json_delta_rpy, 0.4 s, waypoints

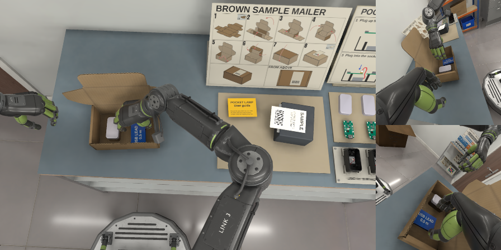R 502 -53 91, 0 1 -100, -6 100 1, 59, tips 15 10 124, 21 84 126, 4 84 126, -12 85 122, -27 86 109. L 482 202 169, -16 -7 -98, -40 92 -1, 28, tips 15 -25 124, 21 -68 125, 4 -68 125, -12 -69 122, -27 -71 109. Base. Camera 214 -229 1014, 31 1 -95, 2 -100 0

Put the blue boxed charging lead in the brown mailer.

{"right": {"position": {"x": -6.5, "y": -0.5, "z": -70.8}, "rotation": {"roll": 1.3, "pitch": -0.3, "yaw": 0.4}, "grip": 0.63, "thumb": {"thumb_x": 0.1, "thumb_y": -0.3, "thumb_z": 0.0}, "index": {"index_x": 0.0, "index_y": 0.0, "index_z": -0.1}, "middle": {"middle_x": 0.0, "middle_y": -0.2, "middle_z": 0.0}, "ring": {"ring_x": 0.0, "ring_y": 0.3, "ring_z": 0.0}, "little": {"little_x": -0.1, "little_y": 0.6, "little_z": -0.2}}, "left": {"position": {"x": 0.2, "y": -0.1, "z": -0.3}, "rotation": {"roll": 0.1, "pitch": 0.0, "yaw": 0.0}, "thumb": {"thumb_x": 0.0, "thumb_y": -0.1, "thumb_z": 0.0}, "index": {"index_x": 0.0, "index_y": 0.3, "index_z": 0.1}, "middle": {"middle_x": 0.0, "middle_y": -0.1, "middle_z": 0.0}, "ring": {"ring_x": 0.0, "ring_y": 0.6, "ring_z": 0.0}, "little": {"little_x": -0.1, "little_y": -0.1, "little_z": 0.0}}}
